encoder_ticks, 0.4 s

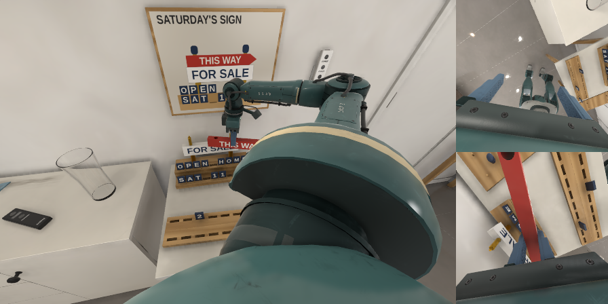R joints 57 97 -63 101 -88 84 -19, 336 -536 264, -1 -1 -100, -41 91 0, 23. L joints 145 37 -113 98 -46 98 -124, 383 163 541, 0 0 -100, 0 -100 0, 110. Torso joints 472. Base. Head -58 40. Camera 74 -72 649, 41 -65 -64, -85 -53 0
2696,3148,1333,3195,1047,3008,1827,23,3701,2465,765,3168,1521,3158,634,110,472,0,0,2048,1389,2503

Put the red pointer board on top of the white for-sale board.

2741,2969,1399,3059,968,3126,1688,0,3701,2466,764,3168,1521,3158,634,110,472,0,0,2048,1390,2503
